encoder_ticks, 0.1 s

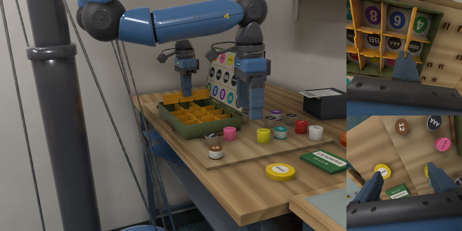R joints 15 -18 114 0 -96 -2, 315 -280 137, 0 0 -100, 22 97 0, 94. L joints -26 -18 106 0 -88 27, 294 109 92, 0 0 -100, 0 100 0, 2. Torso joints 837. Base. Camera -80 -958 376, 27 91 -31, 95 -31 -6
2220,1845,3342,2046,955,2022,94,1747,1843,3253,2048,1049,2352,2,837,0,0,2048

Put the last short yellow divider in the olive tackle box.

2220,1845,3342,2046,955,2022,94,1745,1843,3242,2048,1059,2354,0,837,0,0,2048
